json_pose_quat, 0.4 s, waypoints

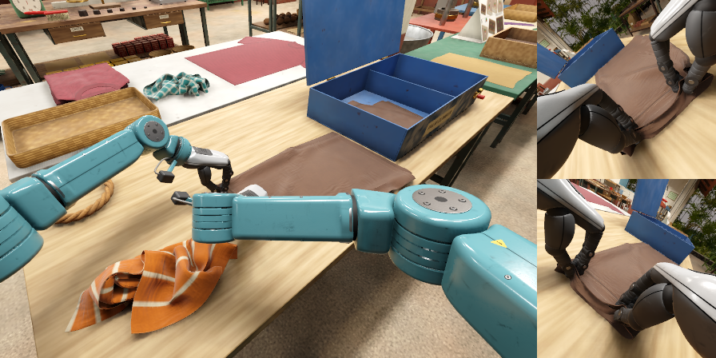R 573 50 19, 27 14 -95, 77 -62 12, 0, tips 15 38 124, 21 52 126, 5 54 123. L 660 115 20, -3 -14 -99, -52 85 -11, 0, tips 16 -35 125, 21 -49 125, 2 -49 123. Base. Head 0 42. Camera 187 0 481, 74 0 -67, 0 -100 0
{"right": {"position": [0.573, 0.050, 0.019], "rotation": [0.005, -0.888, -0.434, -0.153], "gripper": 0.000, "thumb": [0.015, 0.038, 0.124], "index": [0.021, 0.052, 0.126], "middle": [0.005, 0.054, 0.123]}, "left": {"position": [0.660, 0.115, 0.020], "rotation": [0.035, 0.267, -0.961, 0.065], "gripper": 0.000, "thumb": [0.016, -0.035, 0.125], "index": [0.021, -0.049, 0.125], "middle": [0.002, -0.049, 0.123]}, "base": [0.000, 0.000, 0.000], "head": [0.000, 0.735]}

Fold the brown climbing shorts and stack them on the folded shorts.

{"right": {"position": [0.576, 0.046, 0.031], "rotation": [0.005, -0.888, -0.434, -0.151], "thumb": [0.022, 0.079, 0.100], "index": [0.018, 0.024, 0.111], "middle": [0.005, 0.045, 0.118]}, "left": {"position": [0.663, 0.114, 0.031], "rotation": [0.035, 0.268, -0.961, 0.062], "thumb": [0.021, -0.077, 0.102], "index": [0.017, -0.020, 0.108], "middle": [0.005, -0.040, 0.118]}, "head": [0.000, 0.738]}
